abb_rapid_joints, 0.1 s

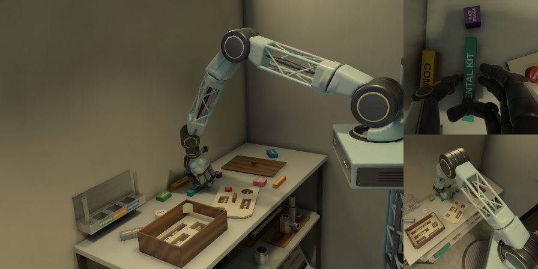R joints 26 66 0 85 138 -30 39, 705 -424 28, -5 -35 -94, -89 45 -12, 37, tips 0 -34 176, 30 27 178, 0 26 178, -30 -25 119. Torso joints 680. Camera 395 1313 838, 16 -94 -31, -99 -14 -6
MoveAbsJ [26.4,65.5,0.0,85.0,137.7,-29.7,38.7], vmax, fine, tool0;
g_MoveTo 37.4;
Set_thumb [0.0,-34.4,176.2];
Set_index [30.3,27.1,178.5];
Set_middle [0.0,26.3,178.2];
Set_ring [-30.3,-25.2,119.0];
Set_torso [679.8];

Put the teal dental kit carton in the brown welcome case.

g_MoveTo 28.5;
Set_thumb [0.0,-28.4,176.2];
Set_index [30.3,27.0,178.5];
Set_middle [0.0,23.3,179.2];
Set_ring [-30.3,-25.3,119.8];
